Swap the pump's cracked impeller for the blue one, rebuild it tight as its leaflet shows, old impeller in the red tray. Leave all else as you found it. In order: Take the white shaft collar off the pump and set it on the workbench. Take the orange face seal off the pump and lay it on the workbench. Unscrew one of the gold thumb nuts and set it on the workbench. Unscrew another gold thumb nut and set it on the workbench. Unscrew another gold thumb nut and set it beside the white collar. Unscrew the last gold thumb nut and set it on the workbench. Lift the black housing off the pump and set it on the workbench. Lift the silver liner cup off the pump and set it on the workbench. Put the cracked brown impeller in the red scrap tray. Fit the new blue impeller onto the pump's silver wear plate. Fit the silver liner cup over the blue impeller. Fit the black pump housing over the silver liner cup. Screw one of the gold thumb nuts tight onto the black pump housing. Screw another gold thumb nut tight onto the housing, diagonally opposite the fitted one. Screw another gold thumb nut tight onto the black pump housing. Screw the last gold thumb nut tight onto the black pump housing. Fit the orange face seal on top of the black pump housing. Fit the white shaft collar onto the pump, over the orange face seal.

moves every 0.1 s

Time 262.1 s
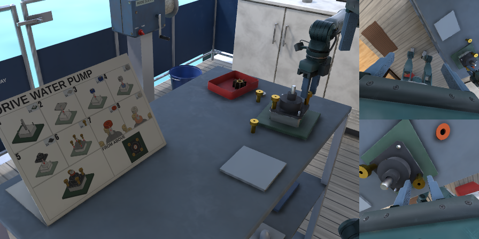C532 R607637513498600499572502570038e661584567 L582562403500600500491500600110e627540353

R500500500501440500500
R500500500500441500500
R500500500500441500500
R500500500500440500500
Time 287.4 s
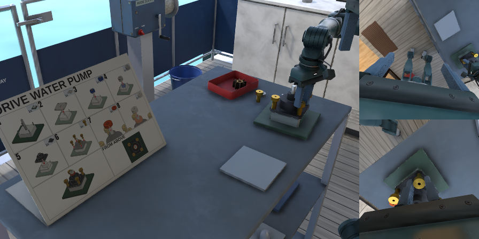C532 R596636495498600500410498457026e640590557 L582562403500600501491499600110e627540353

R501500501499560501500
R501500501499560501500
R501501501499559500500
R501501501499560500500
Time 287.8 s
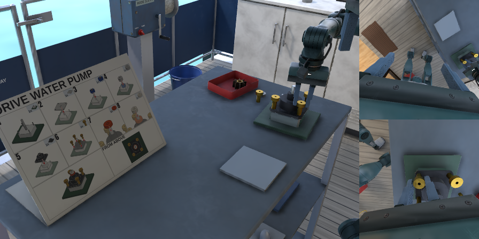C532 R596636495498600499410499544026e640591557 L582562403500600501491499600110e627540353

R501501501499560500500
R502501501500559500500e500499500
R502501500499559499500
R502501500499560499500
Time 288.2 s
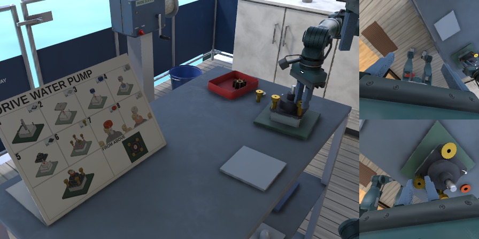C532 R596636495497600499478500598026e640591557 L582562403500600500491500600110e627540353

R502501500499560499500
R502501500499560499500
R502501500498559500500
R502501499498560500500
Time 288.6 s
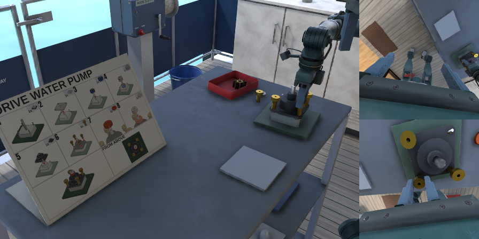C532 R596636496498600500562502578026e640592557 L582562403500600501491499600110e627540353

R502501499498560500500e501498501
R502501499498560500500
R501501499498556500500
R501501499499534500500
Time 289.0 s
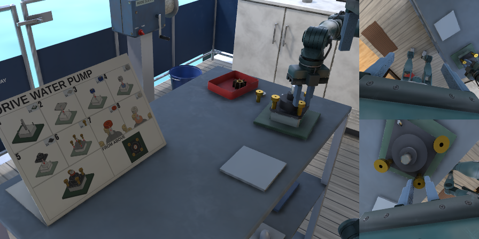C532 R596636496498600500600502502026e640592557 L582562403500600501491499600110e627540353

R501501499499512500500
R501501499499502500500
hold
R500500500500500500500
hold
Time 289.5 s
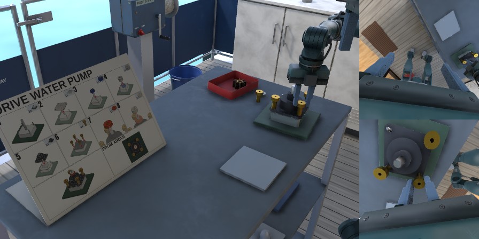C532 R596636496498600499600502490026e640593557 L582562403500600500491500600110e627540353

hold
hold
R501500499500474500512
R501501499500450500500
R500501500500441500500
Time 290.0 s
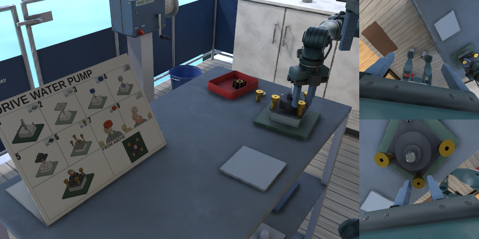C532 R596637495498600499593502537038e640593557 L582562403500600500491500600110e627540353

R500501500501440500500
R500500500501440500500
R500500500501441500500
R500500500501440500500
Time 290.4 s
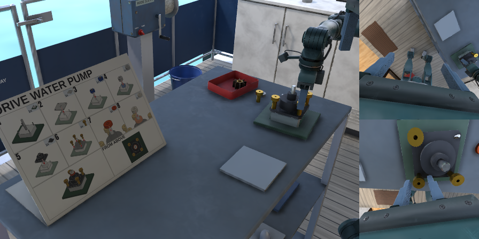C532 R596637495498600499529501596038e640592557 L582562403500600500491500600110e627540353

R500500500500440501500
R500500500500440500500e501495502
R500500500501441500500
R499500500501441500500
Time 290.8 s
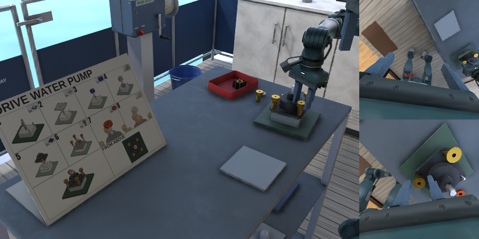C532 R596637495498600499444499583038e640591557 L582562403500600500491500600110e627540353

R500500500500441500500
R500500500500440500500
R500500500501440501500
R500500500501440501500
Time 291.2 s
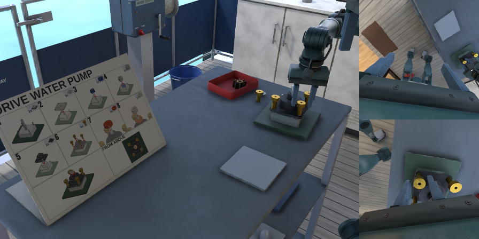C532 R596637495497600499400498507038e640591557 L582562403500600500491500600110e627540353

R500500500501441500500
R500500500501441500500
R500500500501440500500e500495501
R500500500501440500500
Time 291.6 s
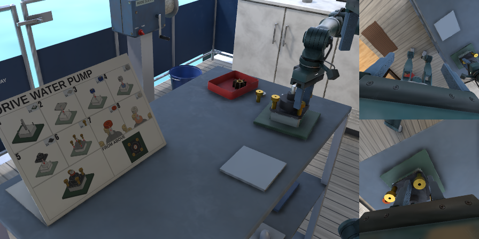C532 R596637495497600499432498427038e640590557 L582562403500600500491500600110e627540353

R500499500501441500500
R500500500501440499500
R500500500501440500500
R500500500501440500500
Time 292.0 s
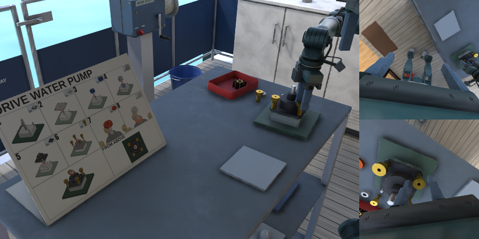C532 R596637495498600499515499401038e640589557 L582562403500600500491500600110e627540353

R500500500501445500478
R500500500500466500500
R500500500500487500500
hold
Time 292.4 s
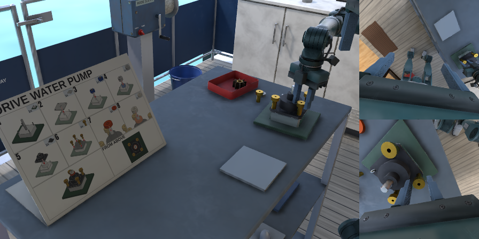C532 R596637495498600499554500416031e640589557 L582562403500600500491500600110e627540353

hold
hold
R500500500500504500500
R500500500499525500500
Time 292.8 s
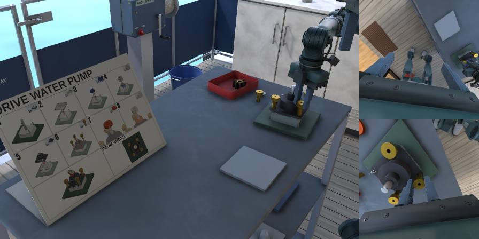C532 R596637495498600499548500412026e640589557 L582562403500600500491500600110e627540353

R500500500499548500500
R500500500499558500500e500498500
R500500500499559500500
R500500500499559500500
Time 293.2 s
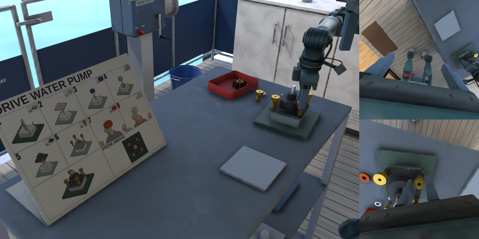C532 R596637495498600500466499406026e640589557 L582562403500600501491499600110e627540353

R500500500498560500500
R500500500498560500500
R500500500498560500500
R500500500499560500500
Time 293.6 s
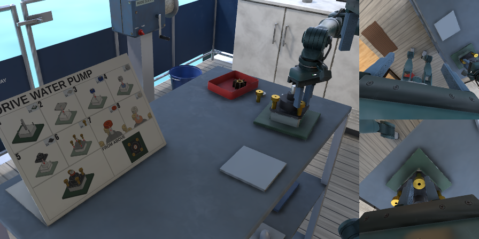C532 R596637495498600499405498468026e640590557 L582562403500600501491499600110e627540353

R501500500499560501500
R501500501499560501500e502497502
R501500501499560500500
R501500501499559500500
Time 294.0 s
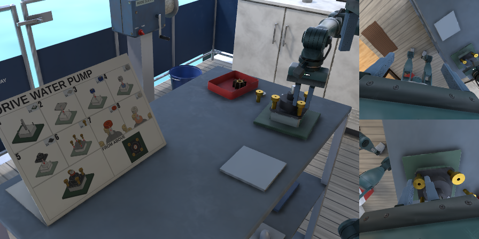C532 R596637495498600499416499554026e640590557 L582562403500600501491499600110e627540353

R501500500499560500500
R501500500500560500500
R501500500500559499500
R502500500499560499500
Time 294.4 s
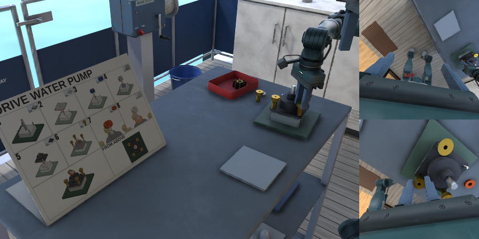C532 R596637495498600499490500599026e640591557 L582562403500600500491500600110e627540354

R502500500499560500500
R502500500499560500500
R502500500499560500500
R501500499498559500500e501499501
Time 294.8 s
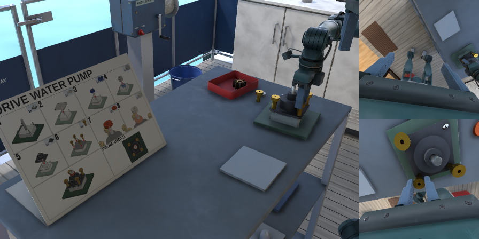C532 R596637495498600500571502570026e640593557 L582562403500600500491500600110e627540354

R501500499498559500500
R501500499498560500500
R501500499498556500500
R501500499499535500500
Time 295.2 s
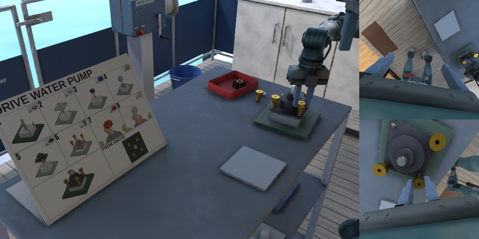C532 R596637496498600499600502495026e640593557 L582562403500600500491500600110e627540354

hold
hold
hold
R501500499500475500512
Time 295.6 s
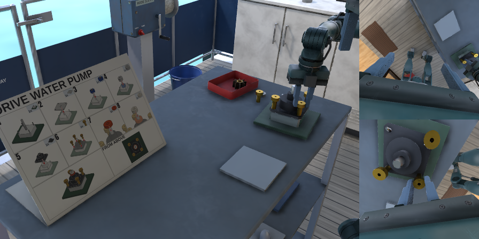C532 R596637496498600499600502494026e640593556 L582562403500600500491500600110e627540354

R501500499500450500500
R500500500500440500500
R500500500500440500500
R500500500500440500500e500495501
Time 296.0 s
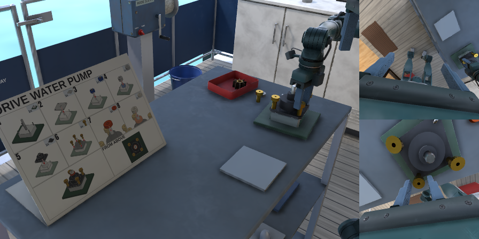C532 R596637495499600499568502573038e640593557 L582562403500600500491500600110e627540354

R500500500501440501500
R499500500501441501500
R500500500501441500500
R500500500501441500500
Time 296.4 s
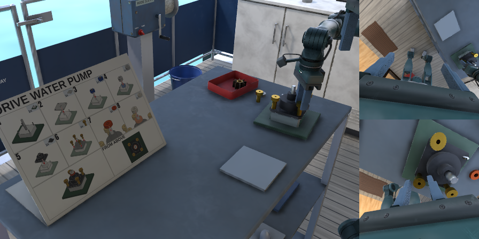C532 R596637495498600499486500599038e640592557 L582562403500600500491500600110e627540354

R500500500500440500500
R500500500500440500500
R500500500501440500500
R500500500501440500500e500496501
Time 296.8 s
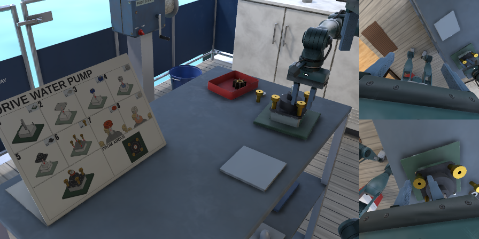C532 R596637495498600499414499550038e640591557 L582562403500600500491500600110e627540354

R500500500501440500500
R499500500500440500500
R500500499500440500500
R500500500501441500500
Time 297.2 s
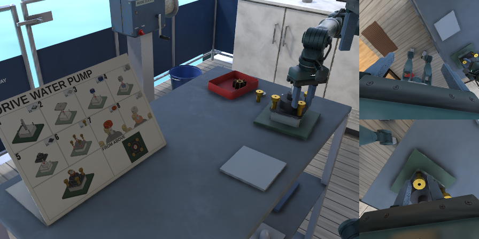C532 R596637495498600499407498464038e640590557 L582562403500600500491500600110e627540353

R500500500501441501500
R500500500500440500500
R500500500501440500500
R500500500501440500500e499496500
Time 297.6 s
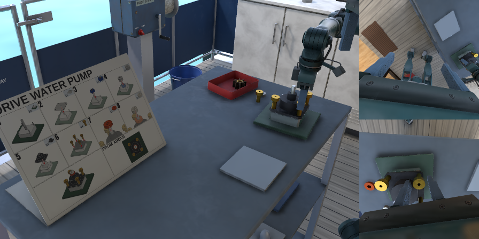C532 R596637495498600499470498404038e640590557 L582562403500600500491500600110e627540353

R500500500501441500500
R500500500501441500500
R500500500501445500478
R500500500500465500500
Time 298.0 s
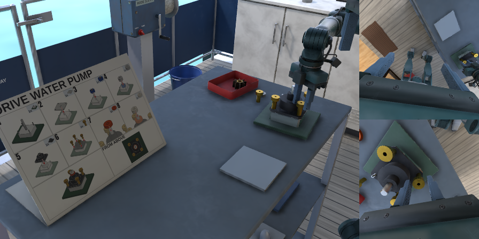C532 R596637495498600499550500413033e640589557 L582562403500600500491500600110e627540353

R500500500500487500500
hold
R500500499500504500500
R500500499499525500500
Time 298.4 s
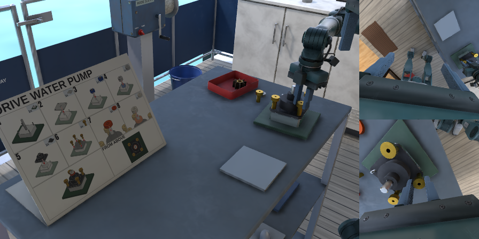C532 R596637495498600499548500412026e640589557 L582562403500600500491500600110e627540353

R500500499499548500500
R500500499499558500500
R500500499499560500500e500498501
R500500499498559500500
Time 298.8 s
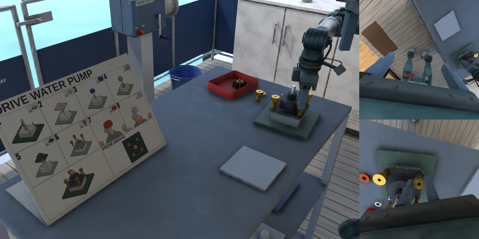C532 R596637495498600500465499406026e640589557 L582562403500600500491500600110e627540353

R500500499498560500500
R500500499498560500500
R500500499498560501500
R500500499499560501500
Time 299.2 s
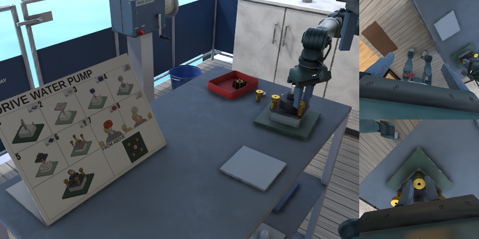C532 R596637495498600500405498469026e640590557 L582562403500600500491500600110e627540354

R500500499499560501500
R500500499499559501500
R500500499499559501500
R500500499499560501500
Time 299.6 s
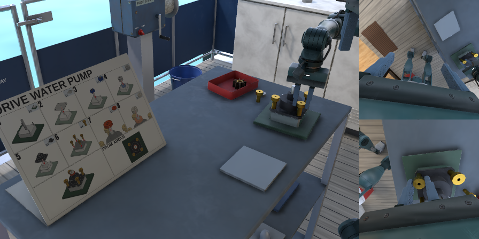C532 R596637495499600500416499554026e640591557 L582562403500600500491500600110e627540354

R500500499499560501500e502499502
R500500499499560501500
R500500499499559501500
R500500499499559500500
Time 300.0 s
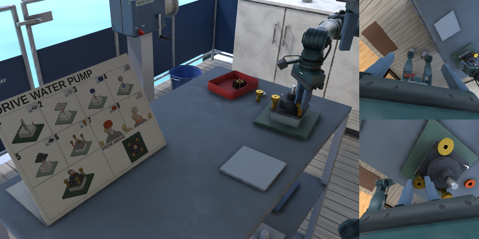C532 R596637495498600500490500599026e640592557 L582562403500600500491500600110e627540353

R500500499499560500500
R500500499499560500500
R500500499498560501500
R500500499498560501500e502499501
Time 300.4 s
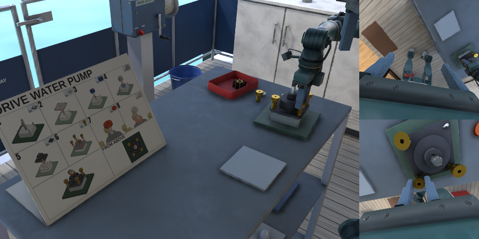C532 R596637495498600500571501570026e640593556 L582562403500600500491500600110e627540353

R500500499498560501500
R500500499498560500500
R500500499499555500500
R500500499499535501500
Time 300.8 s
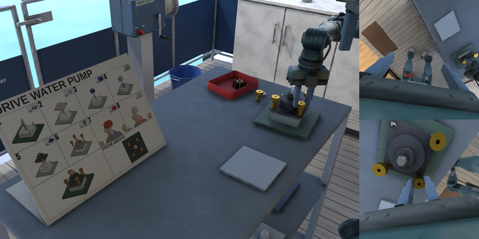C532 R596637495499600499600501495026e640593556 L582562403500600500491500600110e627540353

hold
hold
R500500499500500500500
hold
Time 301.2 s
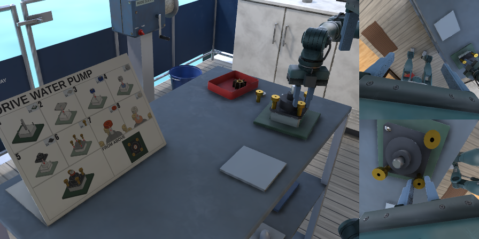C532 R596637495499600499599501490026e640594556 L582562403500600500491500600110e627540353

hold
R500500499500475500512
R500500499500450500500
R500500499500440501500
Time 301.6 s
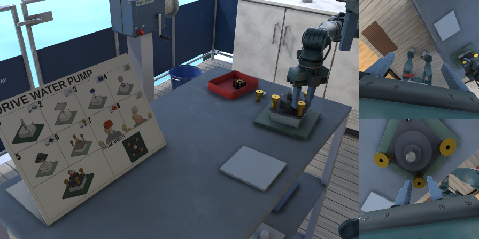C532 R596637495498600499593502536038e640593556 L582562403500600501491499600110e627540353

R500500500501440501500
R500500501501440500500e500494502
R500500500501440500500
R500500500501441500500
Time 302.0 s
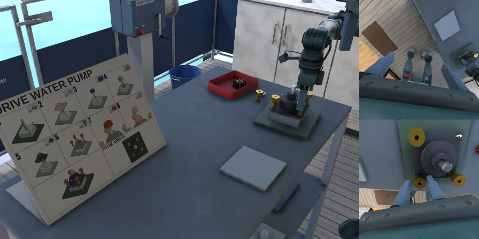C532 R596637495498600499529501596038e640592557 L582562403500600500491500600110e627540353

R500500500501441500500
R500500501501441500500
R500500501500440500500
R500500500500440500500
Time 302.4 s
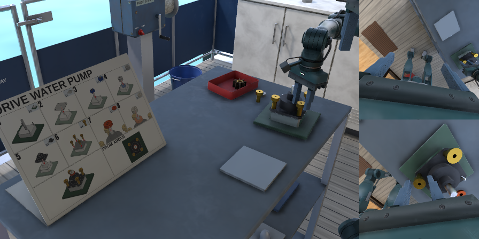C532 R596637495498600499444500583038e640591557 L582562403500600500491500600110e627540353

R500500500501440500500
R500500500501440501500
R500500500500441500500
R500500500501441500500e500496501
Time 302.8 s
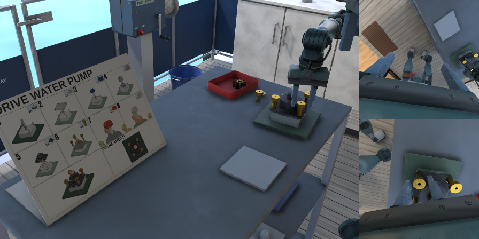C532 R596637495498600499400498508038e640591557 L582562403500600500491500600110e627540353

R500500499501440500500
R500500500501440500500
R500500500500440500500
R500500500500440500500
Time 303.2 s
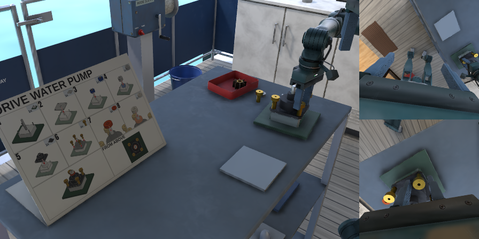C532 R596637495498600499432497427038e640590557 L582562403500600500491500600110e627540353

R500500500501441500500
R500500500501441500500
R500500500501440500500
R500500500501440500500e500496501
